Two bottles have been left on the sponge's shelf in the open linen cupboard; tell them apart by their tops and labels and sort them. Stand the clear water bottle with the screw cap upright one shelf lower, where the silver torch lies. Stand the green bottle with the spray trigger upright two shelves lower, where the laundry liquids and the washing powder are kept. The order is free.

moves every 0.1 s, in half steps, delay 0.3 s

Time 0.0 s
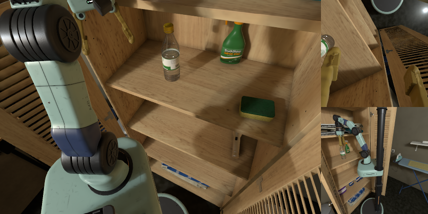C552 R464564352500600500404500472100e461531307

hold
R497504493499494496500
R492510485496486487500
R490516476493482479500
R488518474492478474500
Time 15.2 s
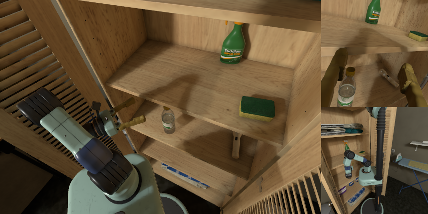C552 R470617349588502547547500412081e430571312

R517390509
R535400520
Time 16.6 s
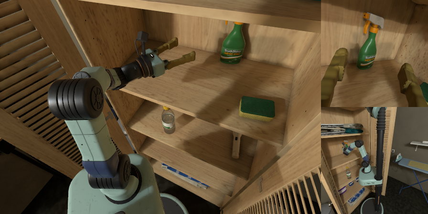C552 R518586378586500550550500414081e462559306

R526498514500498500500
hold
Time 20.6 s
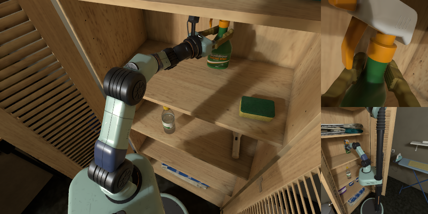C552 R545586390586501551551500414028e472565316

R420498431500516500500
R420498431502516500500
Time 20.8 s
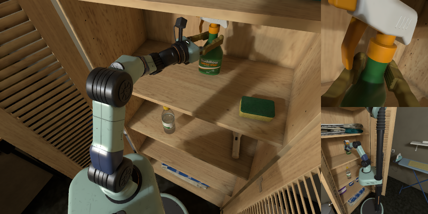C552 R536586383588500547547500412028e467561311

R420496431502516500500
R420496429500516500500
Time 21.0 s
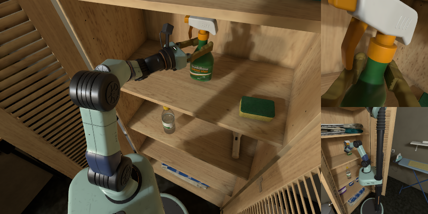C552 R527586375591500542542500409028e463559306

R420498429500516498500
R420498431502516498500
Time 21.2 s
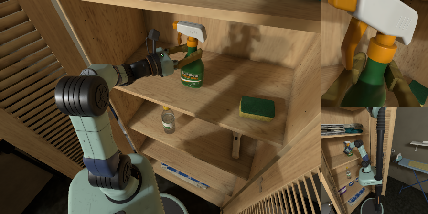C552 R518586368593500537537500407028e460558302

R419500433500516500500
R423512435500516500500
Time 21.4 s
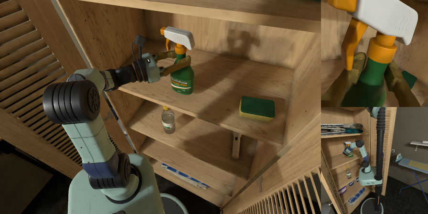C552 R509586360595501532532500405028e458557298

R439542448500512498500
R459570463500510498500
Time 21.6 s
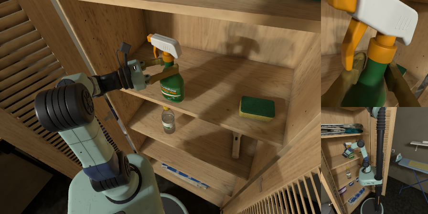C552 R500586353596500528528500404028e457557296

R480590483
R497602495
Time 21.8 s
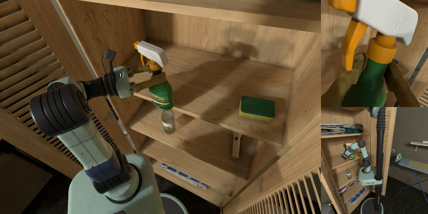C552 R492588346597500523523500403028e454557299

R502608498
R500606498
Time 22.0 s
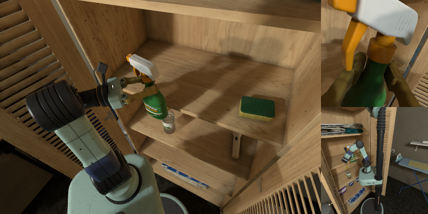C552 R488600343598499520520500402028e448560305

R498606498499500504500
R500606498
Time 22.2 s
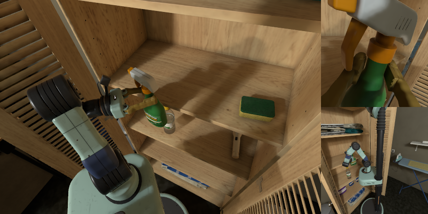C552 R488611343598498520520500402028e442566314

R500604498
R500604500
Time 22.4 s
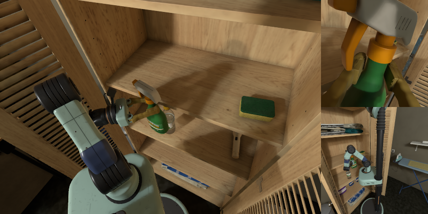C552 R488620343598498520520500402028e437574322

R500606500
R500606498
